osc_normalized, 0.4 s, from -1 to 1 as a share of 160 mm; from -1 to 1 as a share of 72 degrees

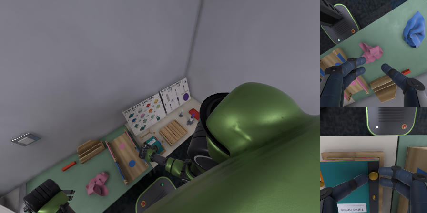R 350 -178 806, 0 1 -100, -8 100 1, 18, tips 0 -18 129, 12 17 131, -12 17 131. L 402 342 1084, 0 0 -100, 57 82 0, 32, tips 0 25 145, 12 -24 147, -12 -24 147. Base. Head -39 50. Camera 92 -47 1814, 50 -40 -77, -62 -78 0

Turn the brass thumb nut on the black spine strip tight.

[0.006, 0.004, 0.002, 0.001, 0.002, 0.642, 0.86, 0.000, 0.030, 0.001, 0.000, -0.030, 0.000, 0.000, -0.029, 0.000, 0.000, 0.000, 0.000, 0.000, 0.000, 0.000, 0.50, 0.000, 0.000, 0.000, 0.000, 0.000, 0.000, 0.000, 0.000, 0.000, 0.000, 0.000, 0.000, 0.000, 0.000]
